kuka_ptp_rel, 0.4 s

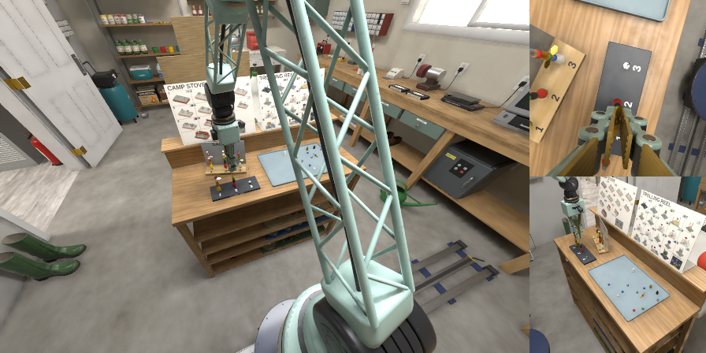R joints -9 32 111 0 37 94, 720 109 1016, 0 0 -100, -100 -9 0, 8. Torso joints 150. Camera 57 182 1582, 67 -25 -70, -34 -94 0

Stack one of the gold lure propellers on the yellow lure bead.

PTP_REL {A1 0.10, A2 0.47, A3 0.15, A4 0.00, A5 -0.61, A6 -0.11}
GRIP(5.7)
